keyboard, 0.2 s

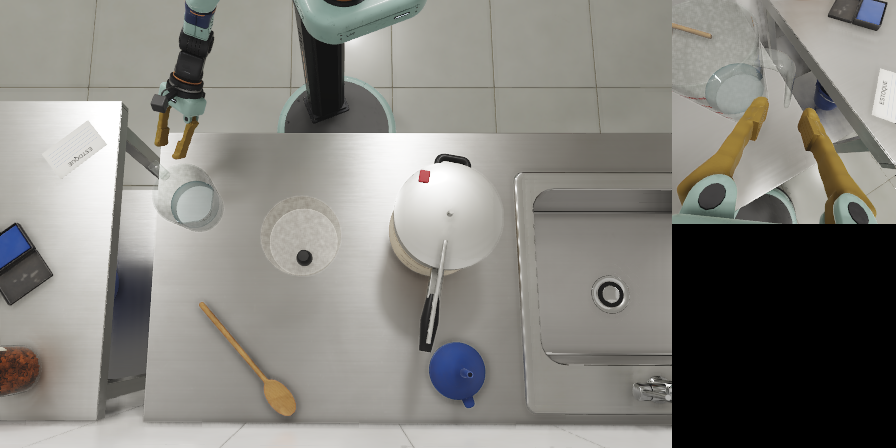R -345 1109 378, -36 63 -69, -78 21 59, 37. Camera 1220, -1 98 19, 100 1 0

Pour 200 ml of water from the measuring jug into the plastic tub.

> a7 f7 s11
